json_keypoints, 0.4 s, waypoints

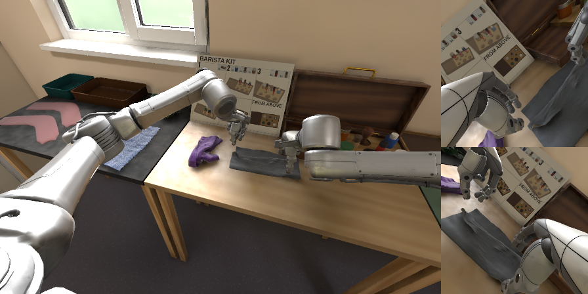R 650 -43 71, 3 1 -100, 97 23 3, 66, tips 12 9 134, 25 92 135, 7 92 135, -11 43 72. L 704 140 74, -5 2 -100, -98 20 5, 18, tips 16 -34 134, 26 -69 135, 7 -68 135, -11 -43 71. Base. Head 17 41. Camera 137 25 547, 71 22 -66, 29 -96 0
{"right": {"points": [646.4, -44.2, 190.8, 608.1, -53.0, 69.5, 692.0, -33.5, 72.2], "thumb": [11.8, 9.5, 134.1], "index": [25.4, 92.0, 135.5], "middle": [7.0, 91.6, 135.4], "ring": [-10.6, 43.4, 71.8]}, "left": {"points": [709.3, 137.6, 193.4, 685.1, 143.5, 74.5, 722.3, 135.9, 72.6], "thumb": [15.9, -34.2, 134.1], "index": [25.6, -69.0, 135.1], "middle": [7.1, -68.0, 135.2], "ring": [-10.8, -43.2, 71.2]}, "base": [0.0, 0.0, 0.000], "head": [0.299, 0.722]}

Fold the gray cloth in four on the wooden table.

{"right": {"points": [648.9, -45.3, 183.4, 619.4, -51.1, 61.8, 689.6, -36.8, 65.3], "thumb": [13.2, 16.6, 134.1], "index": [25.4, 83.5, 135.5], "middle": [6.9, 83.4, 135.4], "ring": [-10.6, 43.6, 71.5]}, "left": {"points": [682.3, 134.6, 186.3, 666.8, 137.9, 66.2, 699.5, 132.5, 66.4], "thumb": [15.8, -38.9, 133.0], "index": [25.2, -67.6, 134.7], "middle": [6.8, -65.2, 134.8], "ring": [-10.8, -43.4, 70.2]}, "base": [0.1, -0.2, 0.000]}
